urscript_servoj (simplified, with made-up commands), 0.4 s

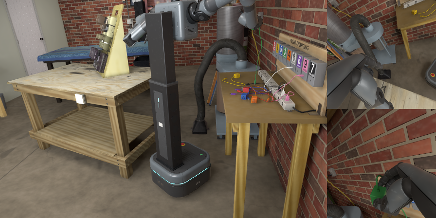R joints 50 118 -83 129 -52 -27 -150, 538 -298 1278, 63 60 -49, 76 -60 25, 25, tips 16 27 123, 25 69 124, 6 68 124, -14 43 56. L joints -44 31 63 132 87 -101 -34, 181 521 1162, -21 -4 -98, -92 34 18, 71, tips 17 13 122, 29 -104 124, 6 -44 75, -13 -40 67. Torso joints 858. Base. Camera -1113 -1315 1438, 55 74 -39, 78 -62 -8
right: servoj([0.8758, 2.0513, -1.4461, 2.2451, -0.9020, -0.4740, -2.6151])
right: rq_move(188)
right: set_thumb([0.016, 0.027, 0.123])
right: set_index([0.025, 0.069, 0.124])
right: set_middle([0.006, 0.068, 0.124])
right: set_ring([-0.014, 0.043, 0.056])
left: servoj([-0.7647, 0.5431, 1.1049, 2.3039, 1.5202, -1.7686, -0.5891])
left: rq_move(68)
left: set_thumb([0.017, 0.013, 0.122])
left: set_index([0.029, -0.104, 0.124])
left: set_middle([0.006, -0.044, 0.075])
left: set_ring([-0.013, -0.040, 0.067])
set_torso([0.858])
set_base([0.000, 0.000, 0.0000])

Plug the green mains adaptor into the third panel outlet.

right: servoj([1.0142, 1.9001, -1.4021, 2.1872, -0.8794, -0.4657, -2.6334])
right: rq_move(228)
right: set_thumb([0.021, 0.060, 0.110])
right: set_index([0.025, 0.052, 0.119])
right: set_middle([0.006, 0.053, 0.118])
right: set_ring([-0.013, 0.043, 0.056])
left: servoj([-0.7636, 0.5471, 1.1098, 2.3044, 1.5256, -1.7722, -0.5843])
left: set_index([0.029, -0.106, 0.124])
left: set_middle([0.006, -0.043, 0.075])
set_torso([0.856])
set_base([0.000, 0.000, 0.0001])
